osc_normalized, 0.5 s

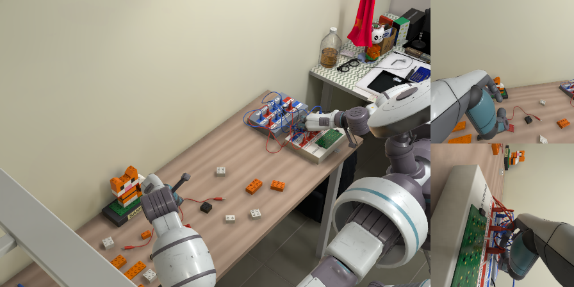R 651 -371 68, 70 -46 -54, 61 78 13, 0, tips 22 46 134, 31 70 137, 9 54 81. L 636 402 277, 1 -58 -82, -100 0 -1, 6, tips 24 -39 133, 26 -77 135, 9 -54 93. Camera -244 1157 1560, 50 -54 -68, -74 -67 -1

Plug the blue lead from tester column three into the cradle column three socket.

[-0.003, 0.000, -0.019, 0.000, 0.000, 0.000, 1.00, 0.000, 0.000, 0.000, 0.000, 0.000, 0.000, 0.000, 0.007, -0.009, 0.000, 0.000, 0.000, 0.000, 0.000, 0.000, 0.90, 0.000, 0.000, 0.000, 0.000, 0.000, 0.000, 0.000, 0.000, 0.000]
